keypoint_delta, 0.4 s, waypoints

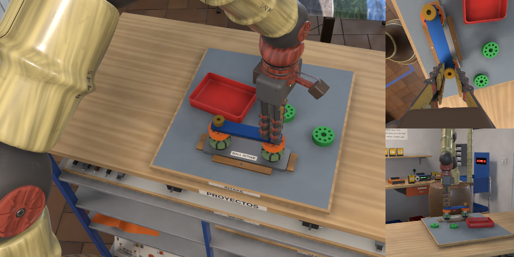R 106 737 579, 0 100 0, 56 0 83, 23. Camera 868, -7 78 62, 100 9 0

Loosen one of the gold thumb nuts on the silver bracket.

R500500499544499487454499514
